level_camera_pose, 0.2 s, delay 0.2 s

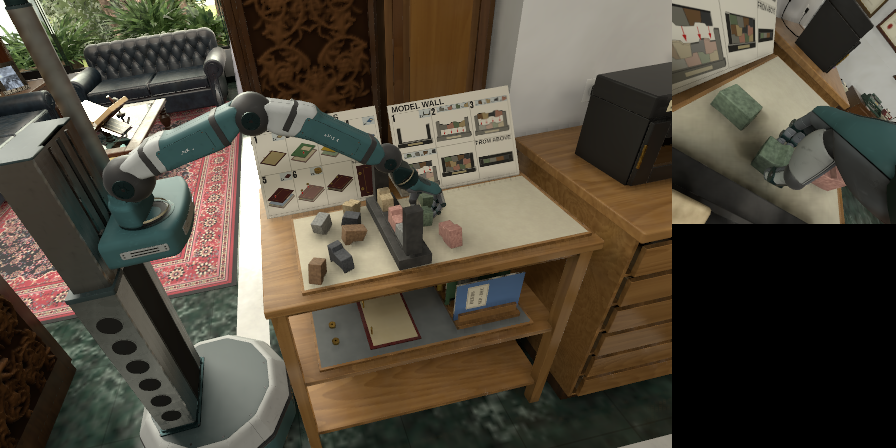R 193 685 955, 0 100 2, 99 0 12, 32, tips 15 20 125, 23 67 125, 6 67 125. Base. Camera 733, -6 59 81, 99 11 0
R548671489500600502599500512032t500500500i500500500m500500500 B500500500

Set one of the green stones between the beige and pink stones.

R548670489506599485594500535017t501513498i499494499m500494498
